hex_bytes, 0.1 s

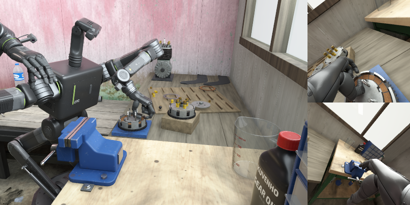R -368 238 820, 30 94 -17, 82 -34 -46, 96, tips 15 -12 123, 21 106 124, 4 106 125, -13 107 122, -28 104 102. L -36 485 1087, 6 99 -14, -98 9 16, 10, tips 18 -29 106, 18 -63 108, 7 -44 64, -10 -42 58, -22 -41 52. Base. Camera 541, 1 34 94, 100 -2 0

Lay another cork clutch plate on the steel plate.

8008008008008008000008008008008008008008008008008008008008008008008027FE7E0800800800D827FA8238067F97E380380080681580180780C7FD7FF80D800800800
